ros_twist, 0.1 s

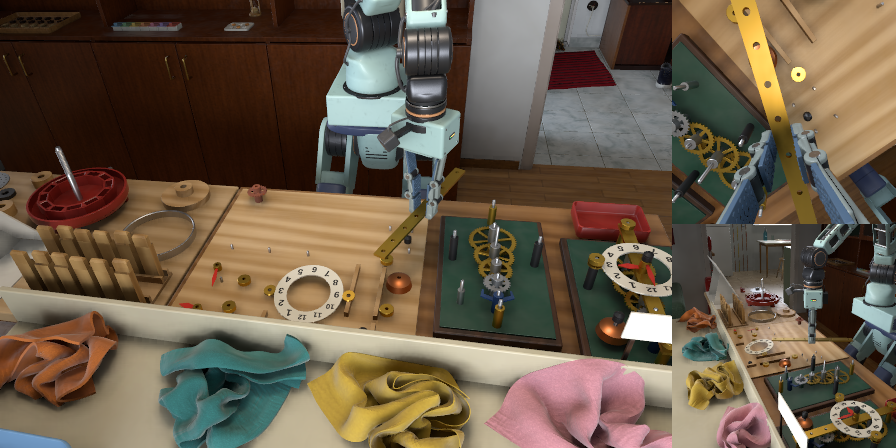R 471 159 129, -3 2 -100, -42 -91 0, 21. Base. Camera 1243 196 681, -77 -20 -61, -21 98 -6

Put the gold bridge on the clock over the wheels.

twist: {linear: {x: 0.066, y: 0.224, z: 0.037}, angular: {x: -0.03, y: -0.04, z: 0.74}}
gripper: {position: 0.012}
cmd_vel: {linear: {x: 0.000, y: 0.000}, angular: {z: 0.00}}
